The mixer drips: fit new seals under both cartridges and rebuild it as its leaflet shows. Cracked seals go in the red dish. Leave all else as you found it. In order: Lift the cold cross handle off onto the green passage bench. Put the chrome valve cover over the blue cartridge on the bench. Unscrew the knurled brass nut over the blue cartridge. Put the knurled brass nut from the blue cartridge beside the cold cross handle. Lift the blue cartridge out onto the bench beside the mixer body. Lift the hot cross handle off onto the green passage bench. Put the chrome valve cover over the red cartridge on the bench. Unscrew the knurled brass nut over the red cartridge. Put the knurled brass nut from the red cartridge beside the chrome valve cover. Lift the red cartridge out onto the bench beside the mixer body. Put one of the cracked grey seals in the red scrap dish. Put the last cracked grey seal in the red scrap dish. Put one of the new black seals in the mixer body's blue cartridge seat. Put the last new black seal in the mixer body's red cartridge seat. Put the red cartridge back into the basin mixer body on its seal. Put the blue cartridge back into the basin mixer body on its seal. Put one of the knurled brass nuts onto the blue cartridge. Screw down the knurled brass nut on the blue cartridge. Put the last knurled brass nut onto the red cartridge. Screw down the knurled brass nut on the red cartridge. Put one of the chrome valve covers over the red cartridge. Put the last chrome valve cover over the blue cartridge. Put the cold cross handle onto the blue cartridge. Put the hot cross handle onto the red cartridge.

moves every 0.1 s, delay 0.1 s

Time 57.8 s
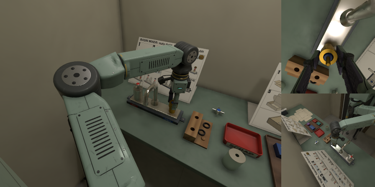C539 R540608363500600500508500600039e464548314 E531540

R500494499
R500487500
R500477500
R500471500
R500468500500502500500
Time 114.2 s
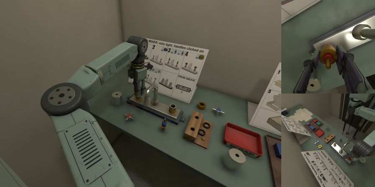C539 R498610390500600500562500421039e454561311 E531540

R500499499500444500500
R500499499500444500500
R500499499500444500500
R500499499500443500500
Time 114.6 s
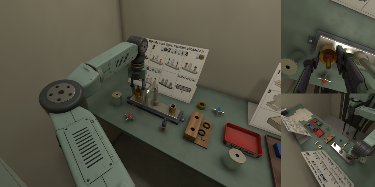C539 R498610390500600500599500489039e454558311 E531540

R501499499500443500500
R501498499500445500500
R501498499500444500500
R501498499500444500500e501495499
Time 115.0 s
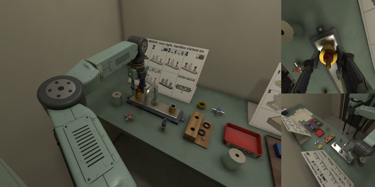C539 R498610389500600500576500565039e455555310 E531540

R501498500500444500500
R501498500500445500500
R501498500500443500500
R501498500500447500500
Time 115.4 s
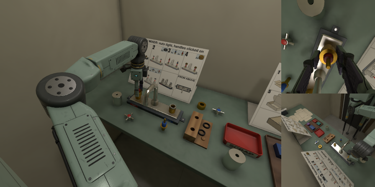C539 R498610389500600500507500600039e455552310 E531540

R501498500500466500500
hold
hold
hold
